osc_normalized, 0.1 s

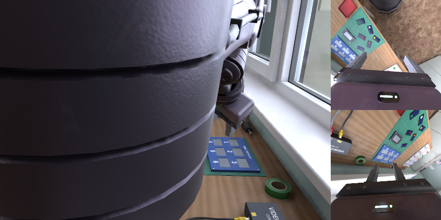R 486 -307 199, 53 34 -78, -4 93 38, 41. L 539 128 270, -1 -4 -100, -8 100 -4, 110. Camera 40 -611 417, 64 70 -33, 74 -67 0

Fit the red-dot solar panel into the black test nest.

[0.025, 0.082, -0.041, 0.126, -0.080, -0.105, 0.26, 0.004, 0.022, 0.001, -0.009, 0.003, 0.018, -1.00]
